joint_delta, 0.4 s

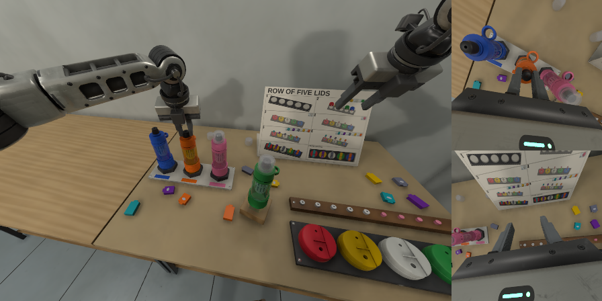R joints 131 73 -107 111 -93 87 46, 458 -363 1112, 49 -8 -87, -17 -99 0, 55. L joints 97 22 -89 80 -97 87 58, 551 82 996, 26 0 -97, 0 -100 0, 21. Torso joints 383. Base. Head -5 40. Camera 125 -8 1266, 76 -7 -64, -9 -100 0

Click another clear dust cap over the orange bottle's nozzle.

R499502499502498498501500 L510501498499509503498518 T502 B500500500
